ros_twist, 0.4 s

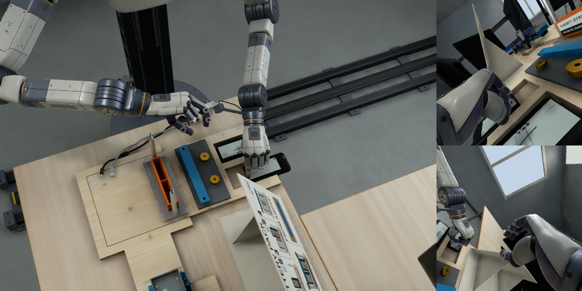R 526 -32 284, 50 43 -75, 0 86 50, 32, tips 15 24 124, 24 70 125, 6 70 125, -10 40 66, -21 39 60. L 580 108 23, 48 -17 -86, -81 29 -51, 0, tips 22 -44 80, 16 -52 126, 6 -44 74, -10 -40 66, -22 -39 60. Camera 1143 -249 1340, -45 20 -87, 37 93 2

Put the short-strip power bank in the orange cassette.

right_twist: {linear: {x: 0.000, y: -0.001, z: 0.000}, angular: {x: 0.00, y: 0.00, z: 0.00}}
right_gripper: {position: 0.032}
right_thumb: {thumb_x: 0.000, thumb_y: 0.000, thumb_z: 0.000}
right_index: {index_x: 0.000, index_y: 0.000, index_z: 0.000}
right_middle: {middle_x: 0.000, middle_y: 0.000, middle_z: 0.000}
right_ring: {ring_x: 0.000, ring_y: 0.000, ring_z: 0.000}
right_little: {little_x: 0.000, little_y: 0.000, little_z: 0.000}
left_twist: {linear: {x: 0.001, y: 0.030, z: 0.078}, angular: {x: 0.00, y: 0.00, z: 0.00}}
left_gripper: {position: 0.000}
left_thumb: {thumb_x: 0.000, thumb_y: 0.000, thumb_z: 0.000}
left_index: {index_x: 0.002, index_y: 0.011, index_z: -0.003}
left_middle: {middle_x: 0.000, middle_y: 0.000, middle_z: 0.000}
left_ring: {ring_x: 0.000, ring_y: 0.000, ring_z: 0.000}
left_little: {little_x: 0.000, little_y: 0.000, little_z: 0.000}
